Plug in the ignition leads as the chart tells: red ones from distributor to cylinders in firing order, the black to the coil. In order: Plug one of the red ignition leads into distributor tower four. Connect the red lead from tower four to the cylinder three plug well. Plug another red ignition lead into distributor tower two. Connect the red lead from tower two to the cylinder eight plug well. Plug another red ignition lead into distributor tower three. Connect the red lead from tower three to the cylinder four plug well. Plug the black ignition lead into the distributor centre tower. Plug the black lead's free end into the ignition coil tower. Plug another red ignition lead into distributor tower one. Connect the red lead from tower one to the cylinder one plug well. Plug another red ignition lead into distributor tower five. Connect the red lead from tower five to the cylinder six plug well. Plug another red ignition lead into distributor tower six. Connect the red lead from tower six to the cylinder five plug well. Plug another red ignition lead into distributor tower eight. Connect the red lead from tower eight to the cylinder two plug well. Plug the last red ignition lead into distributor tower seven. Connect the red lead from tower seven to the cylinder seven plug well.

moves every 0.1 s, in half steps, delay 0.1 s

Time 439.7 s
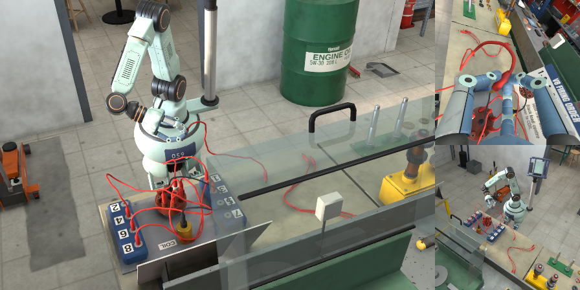C537 R463729566590543488487500401008t500480646i507505644m493504643e437649636

R409556484500516494500
R415568484498516494500
R425580483498516492500
R441590485498514490500
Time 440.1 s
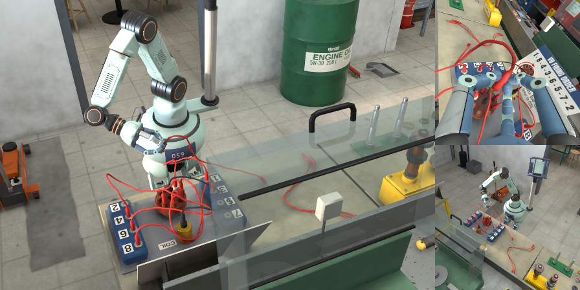C537 R443742563589538476474500403008t500480646i507505644m493504643e425656625

R453598484495514488500
R465602486495512488500
R477604487495510488500
R501592486495506488500
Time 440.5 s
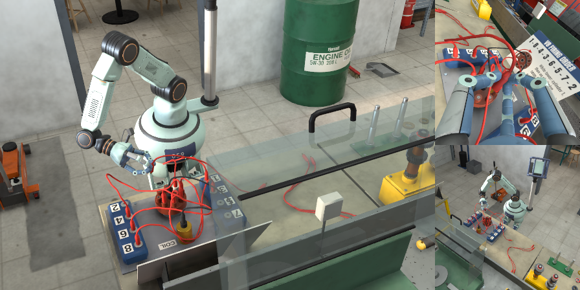C537 R432763559589529466464500407008t500480646i507505644m493504643e409670611

R523574485495504488500
R537544482
R537514484
R524502493500500500500
